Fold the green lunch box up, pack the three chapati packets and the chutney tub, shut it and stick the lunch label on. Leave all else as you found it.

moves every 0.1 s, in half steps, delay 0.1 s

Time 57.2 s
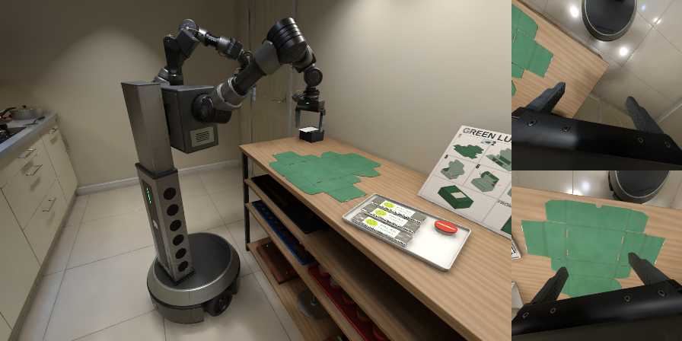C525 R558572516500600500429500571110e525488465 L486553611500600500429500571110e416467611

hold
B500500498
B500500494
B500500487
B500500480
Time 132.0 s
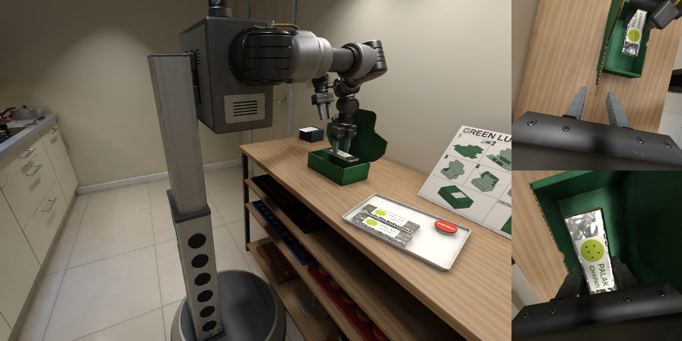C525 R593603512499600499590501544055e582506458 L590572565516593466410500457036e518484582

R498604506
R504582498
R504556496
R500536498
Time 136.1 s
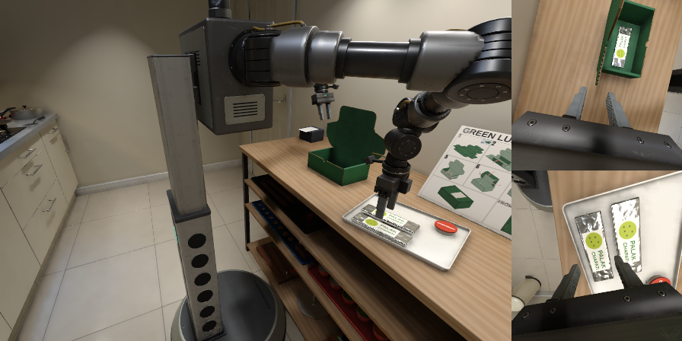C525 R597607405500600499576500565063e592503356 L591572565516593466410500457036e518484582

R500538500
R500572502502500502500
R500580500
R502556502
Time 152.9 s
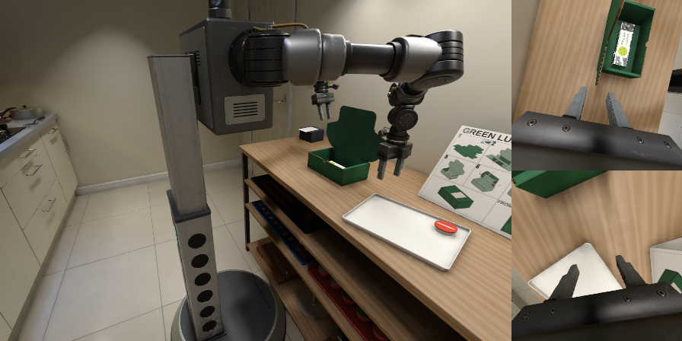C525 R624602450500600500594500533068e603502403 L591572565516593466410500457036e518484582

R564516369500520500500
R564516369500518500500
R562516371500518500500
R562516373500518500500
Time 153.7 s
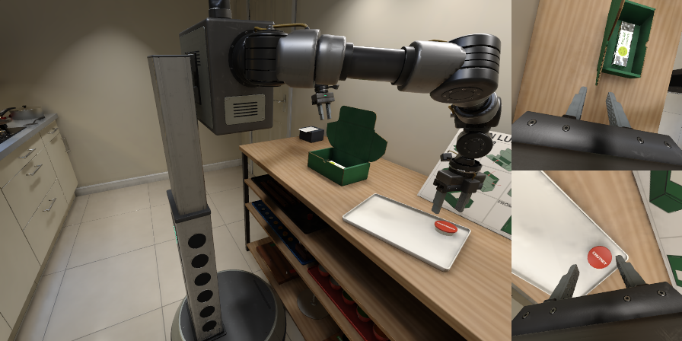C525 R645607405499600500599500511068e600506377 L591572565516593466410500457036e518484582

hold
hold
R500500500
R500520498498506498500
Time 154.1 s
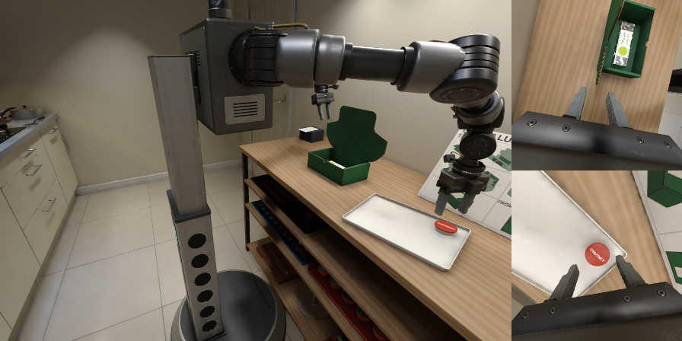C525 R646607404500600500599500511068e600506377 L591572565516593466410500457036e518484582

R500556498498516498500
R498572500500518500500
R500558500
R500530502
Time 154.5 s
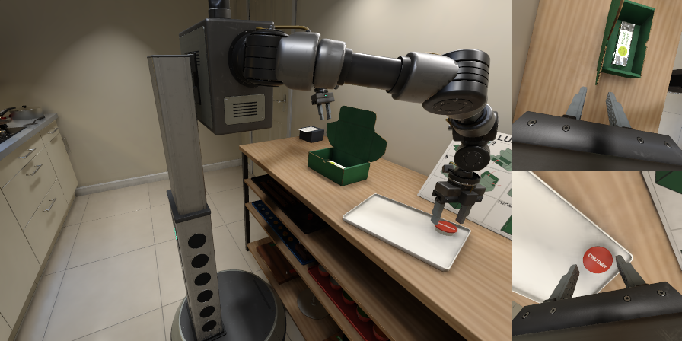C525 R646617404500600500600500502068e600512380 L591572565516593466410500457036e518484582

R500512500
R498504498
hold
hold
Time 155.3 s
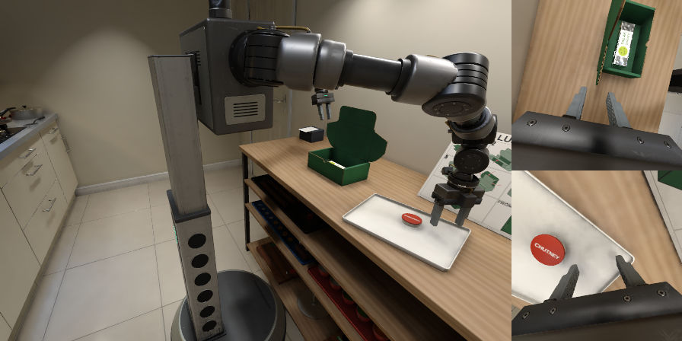C525 R645616405500600500600500501068e600513379 L591572565516593466410500457036e518484582

R471502512
R486514505
R498522502
R500522500
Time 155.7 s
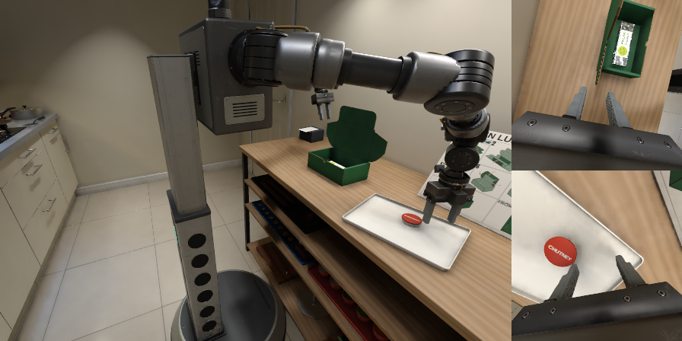C525 R641618406501600500600499502068e599513377 L590572565516593466410500457036e518484582

R500514500
hold
hold
hold
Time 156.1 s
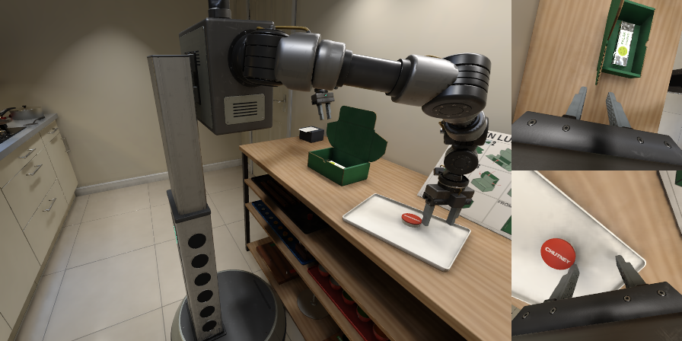C525 R641619406500600500600500502067e599514378 L590572565516593466410500457036e518484582

hold
hold
R494464502500498500500
R483430507500492498500
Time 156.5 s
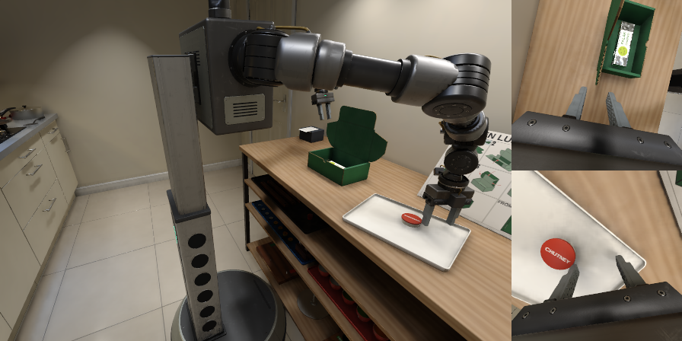C525 R641619406500600500600500502068e599514378 L591572565516593466410500457036e518484582

R458428523500474498500e497438466
R429456536500454500500
R427482538498442502500
R444494528498444500500
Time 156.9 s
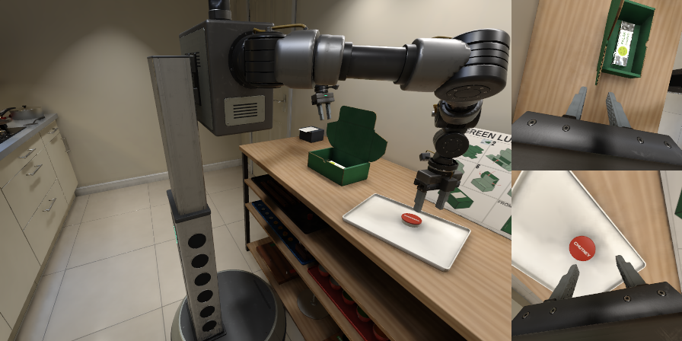C525 R631608411501600500597499523068e599505373 L590572565516593466410500457036e518484582

R467500519500460502500
hold
hold
hold
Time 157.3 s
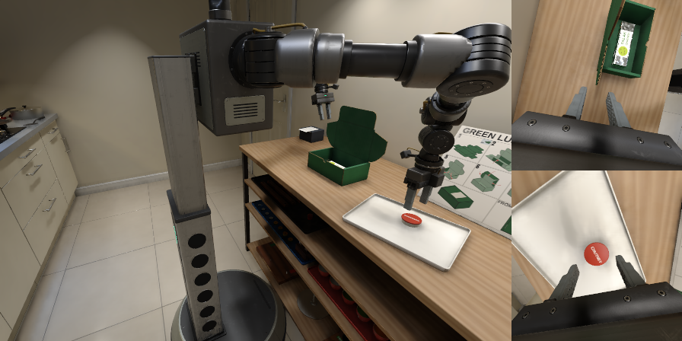C525 R626607414500600500590500544068e599503372 L591572565516593466410500457036e518484582

hold
R498538500
R498572498
R496574498
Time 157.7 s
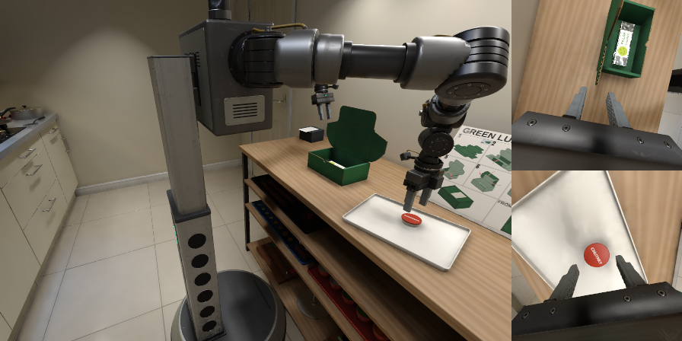C525 R625612414500600500590500544068e599504373 L590572565516593466410500457036e518484582

R500544500
R500518500
hold
hold
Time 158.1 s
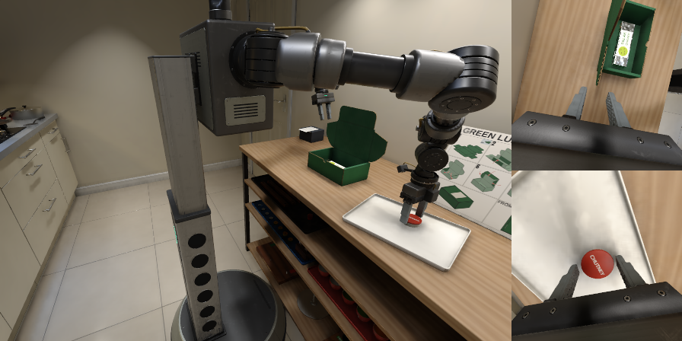C525 R625620414500600500590500544068e599511375 L591572565516593466410500457036e518484582

hold
hold
R500512500
R500520500500500500497
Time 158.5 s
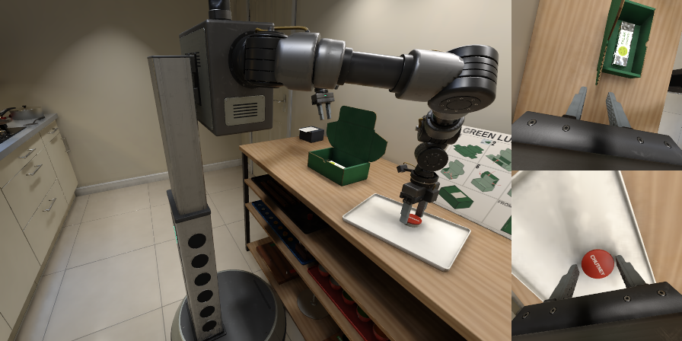C525 R625620414500600500590500544068e599511375 L591572565516593466410500457036e518484582

R498518500
hold
R500500500500500498497
hold
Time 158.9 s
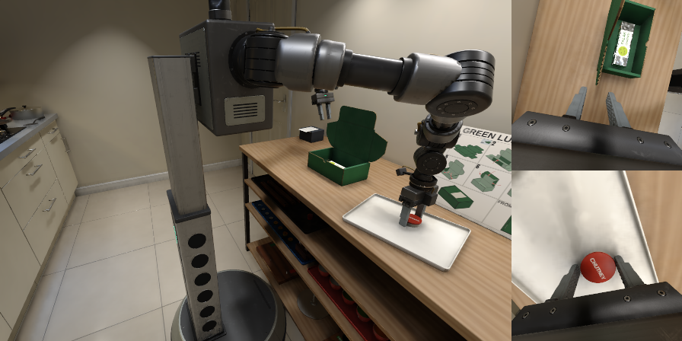C525 R625623414500600500590500544062e599513376 L591572565516593466410500457036e518484582

R500500500500500500497
hold
R500500500500500500497
hold
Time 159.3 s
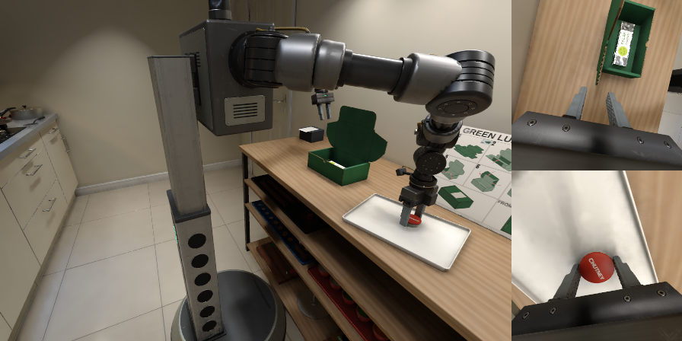C525 R625623414500600500590500544058e599513376 L591572565516593466410500457036e518484582

hold
R500496500
R500484500
R500468500
R498438500
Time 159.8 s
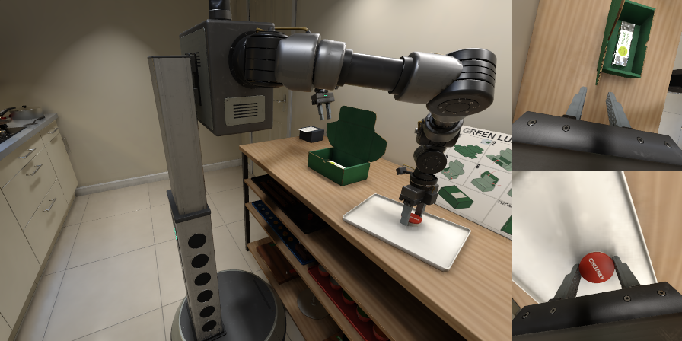C525 R626621414500600500590500544057e599512376 L591572565516593466410500457036e518484582

R498420500
R500436502
hold
R498496500
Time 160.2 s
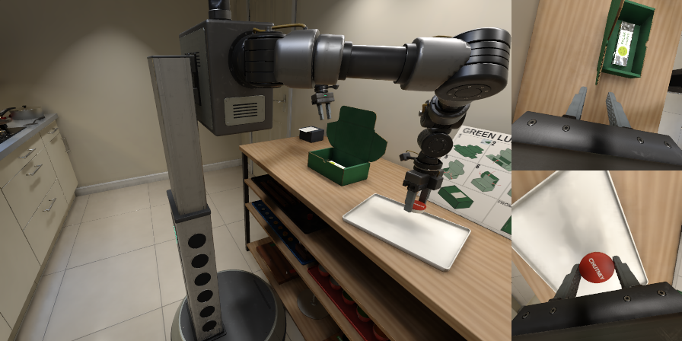C525 R625609414501600500590499544057e599505372 L590572565516593466410500457036e518484582

hold
hold
R484484547
R467468595
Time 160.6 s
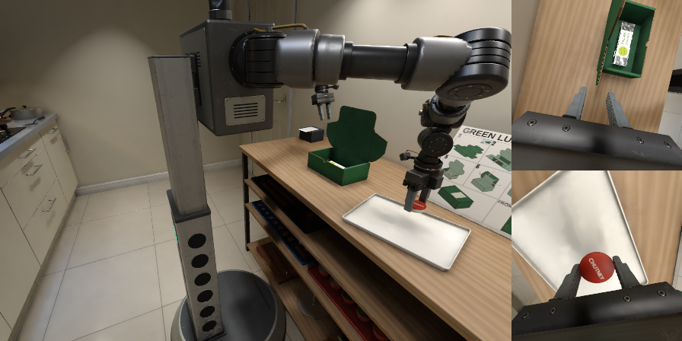C525 R625609414500600499590500543057e599504372 L591572565516593466410500457036e518484582

R458456630
R458456630e517478593
R458458630e514474601
R458462628
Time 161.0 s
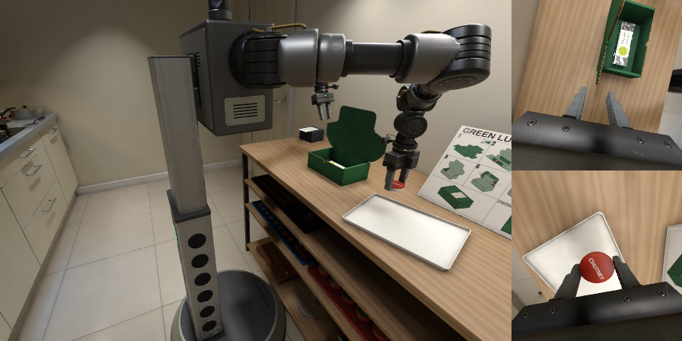C525 R618601438501600499590500544057e602501386 L591572566516593466410500457036e518484582

R456472628
R454486630
R454496632
R456500634
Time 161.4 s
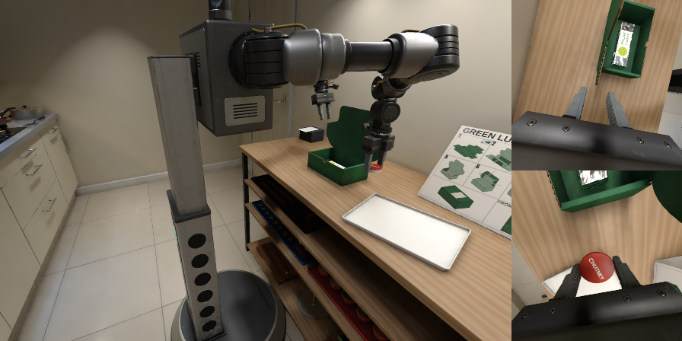C525 R609596463500600499590500543057e603499407 L591572565516593466410500457036e518484582

R456502634
R456502630
R454502632
R456506630502500500500
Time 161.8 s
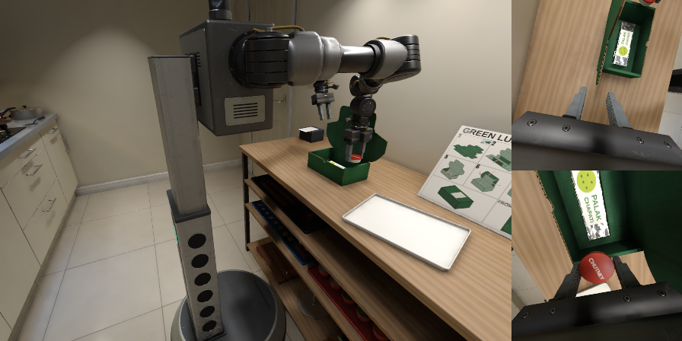C525 R601597489500600499590500544057e597502432 L591572565516593466410500457036e518484582

R459526620
R468550599
R481566562
R494568525
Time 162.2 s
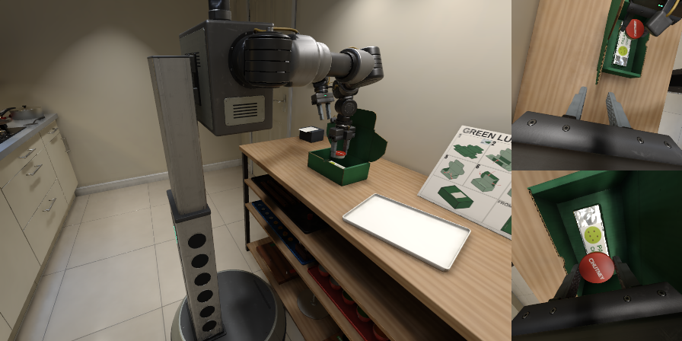C525 R593603511500600499590501543057e585507455 L590572566516593466410500457036e518484582

R502556500
R502540496
R502522498
R500512500500500500513
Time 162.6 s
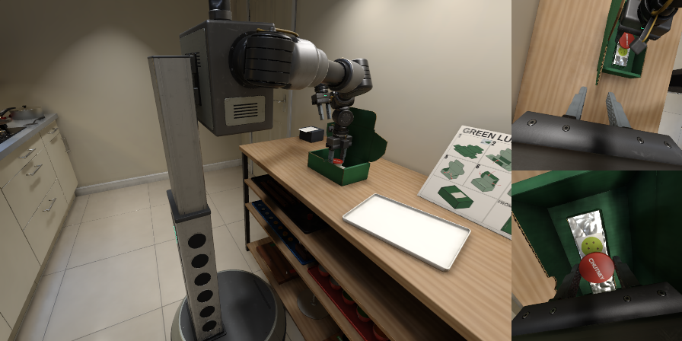C525 R593613513500600500590500543057e579515460 L591572565516593466410500457036e518484582

hold
hold
hold
hold
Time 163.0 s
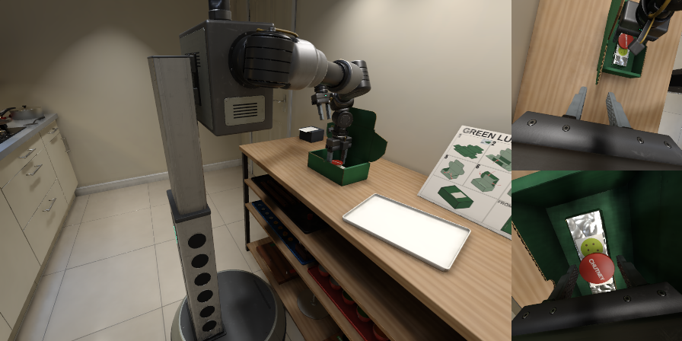C525 R593614513500600500590500543070e579517460 L591572565516593466410500457036e518484582

hold
hold
hold
hold
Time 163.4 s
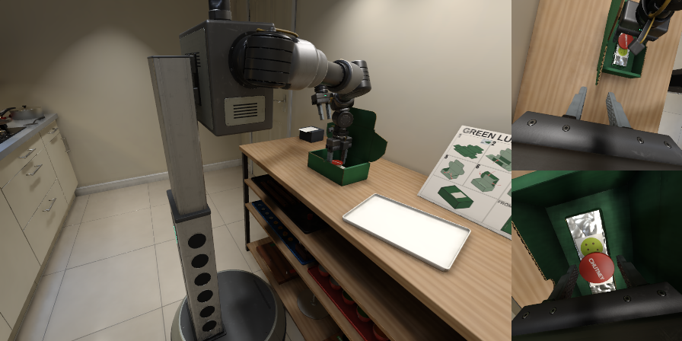C525 R593614513500600500590500543070e579517460 L591572565516593466410500457036e518484582

R502448494
R507400481
R521378456504500502500
R528394428508500505466
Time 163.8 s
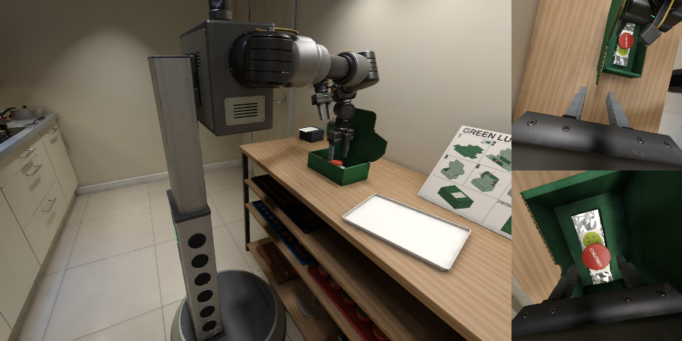C525 R594602511500600500590500544070e582510457 L591572566516593466410500457036e518484582

R541412405515500507500
R546426392517500509500
R547436388519500511500
R548436390519500511500
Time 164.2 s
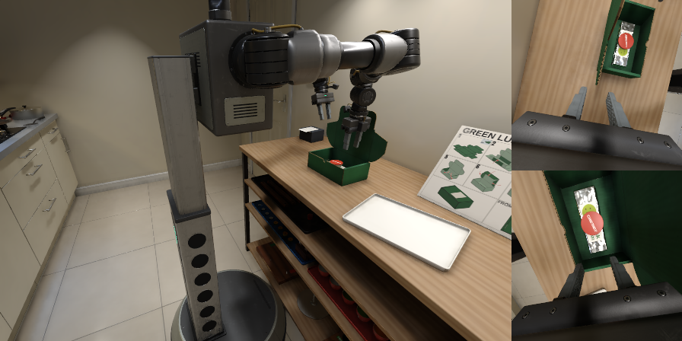C525 R601586493496599510590499544041e597497433 L591572565516593466410500457036e518484582

R556436397519500511500
R571442412519500511500
R595460457519500511500
R612480497519500511500
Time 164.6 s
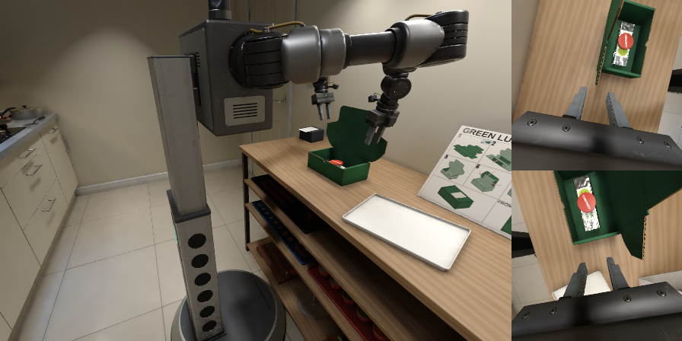C525 R614574474490597523590499543036e602492404 L590572565516593466410500457036e518484582

R602496524517500509500
R579502530513500507500
R544502521508500503500
hold
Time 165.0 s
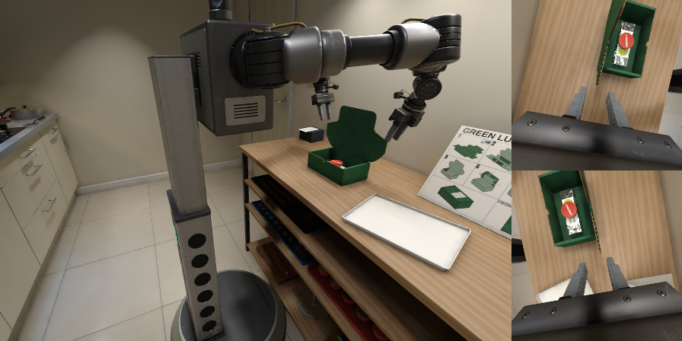C525 R632573478483593533590501544036e602493408 L591573566516593466410500457036e518484582

hold
hold
hold
hold
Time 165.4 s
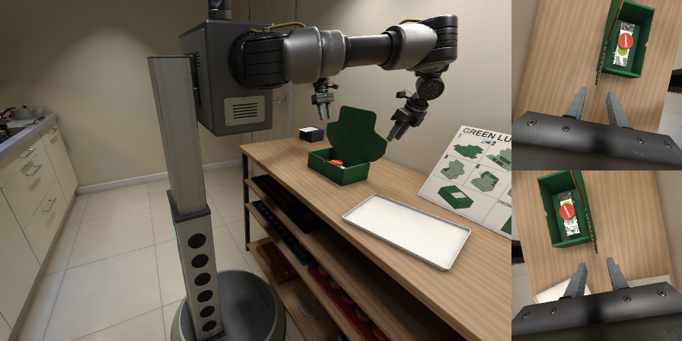C525 R633573478484593534590500543036e602494410 L590572565516593466410500457036e518484582

hold
R498502504 L498500500
hold
hold
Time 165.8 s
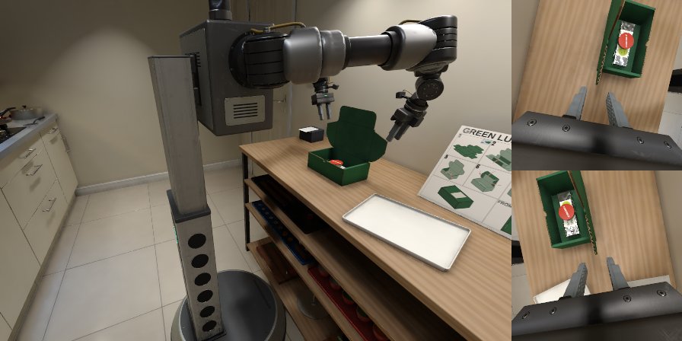C525 R633573479484593534590500543036e602494410 L590572565516593466410500457036e518484582

hold
hold
R495534510 L507536485
R490566521 L512568473
R488576523 L512578469
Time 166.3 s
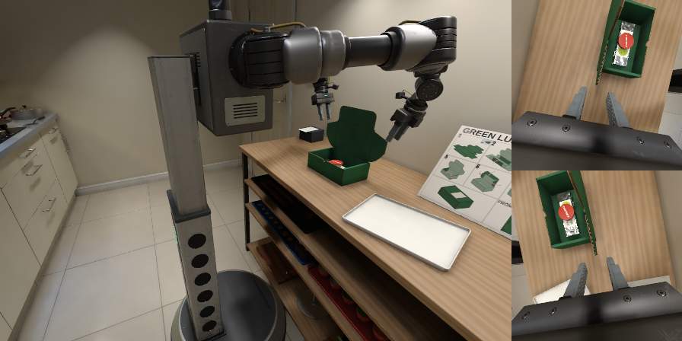C525 R632577480484593534590500544036e602498412 L591576564516593466410500457036e520489581

R495556518500500500464 L512558477500498500464
R497530510 L505532488
R496510504
hold
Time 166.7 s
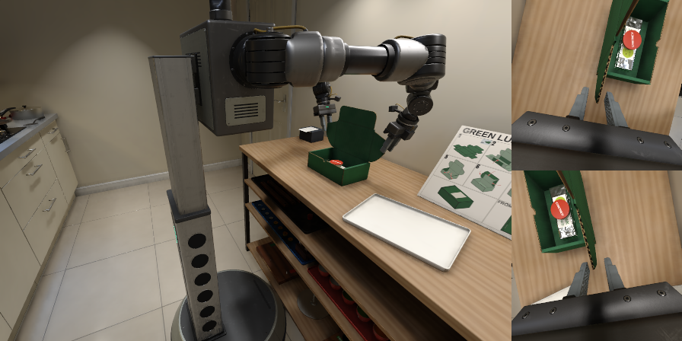C525 R631587483483593533590500544021e602502415 L593586560516593466410499456022e522494580

hold
hold
R500500500500502500500 L500500500500498500500
R490500495500518500500 L492500495500482500500
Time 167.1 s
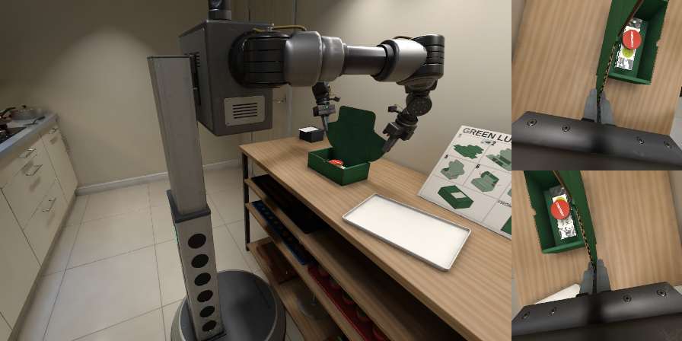C525 R631587483483593533590500544002e602503415 L593586560516593466410500456002e522494580

R479500492500538500500 L481500487500462500500
R469498490500554500500 L474500480500446500500
R465498493500564500500e503514432 L472500474500436500500
R462498499502568500500 L476500470498432500500
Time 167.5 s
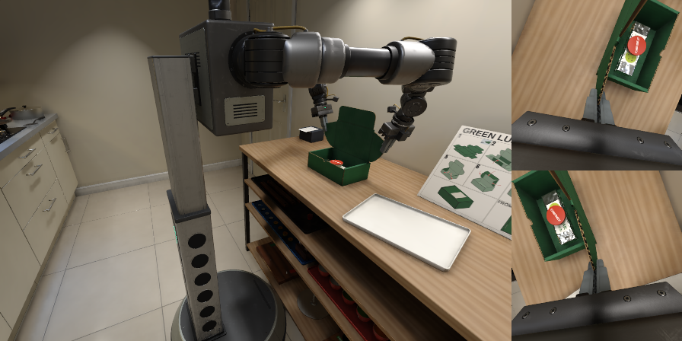C525 R627587482492593536597500523002e603505406 L590586558523593472422500437002e517494585

R460500503502570500500 L477498466498430500500
R459498509502572500500 L481498463498430500500
R461500513502572500500 L485500461498430500500
R461502517504572498500 L489502457500430496500e528504476
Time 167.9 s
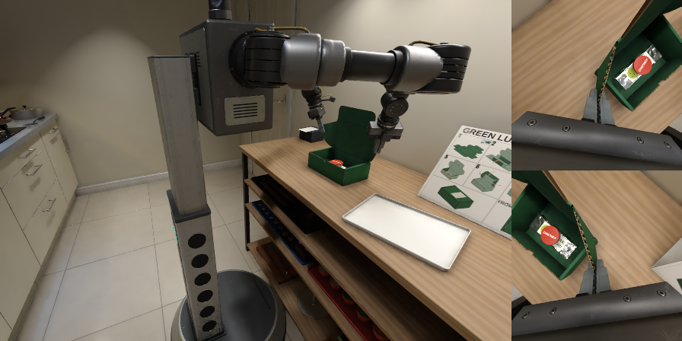C525 R620587482509593536597499476002e603508398 L585586552534593486459501409002e512496589

R461504519506570494500 L490504455501430492500
R462506521507568491500 L492508454503432488500
R464508523509566489500e492508575 L495508456503434486500
R468510525511562489500e491488585 L499510460501440484500
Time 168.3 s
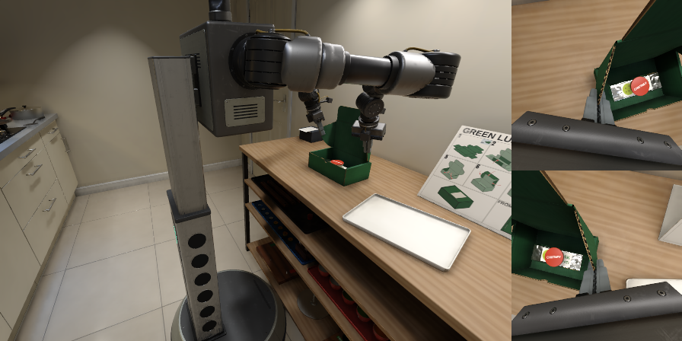C525 R613587485528591530575498434002e602511405 L583587545541591505506502400002e519497584

R474510522511552487500e489476587 L501512466501450484500
R479514514513538485500e486478573 L498516474505462482500
R482516505512524479500e485484563 L492518481508476477500
R484522497514512473500e486498551 L487524485512490471500
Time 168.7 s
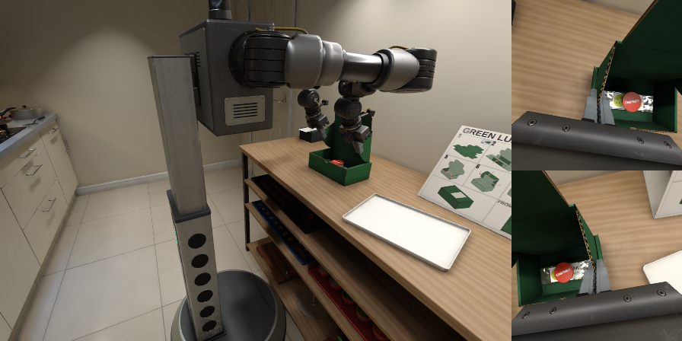C525 R607589489546586524547500412002e600508421 L583589538546586522541501409002e529500572

R483526493515504467500e484516549 L485528489515496467500
R485530491515500465500e478530554 L483532491517500465500e530542444
R487530493515500467500e471534566 L485532493517500467500e536540427
R492520497508500477500 L492522495512502479500e528528442
